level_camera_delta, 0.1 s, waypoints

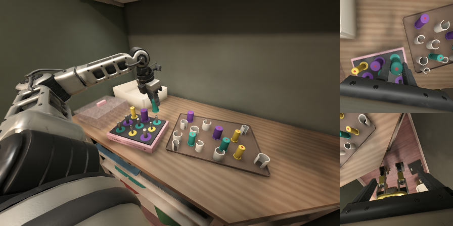R 283 164 23, 0 100 0, 72 0 -70, 110. L -71 262 485, 19 97 17, 69 0 -72, 30. Base. Head 44 34. Camera 434, 0 56 83, 100 0 0

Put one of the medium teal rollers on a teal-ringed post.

R500500500 L500520500501500500497 B500500500 E498501
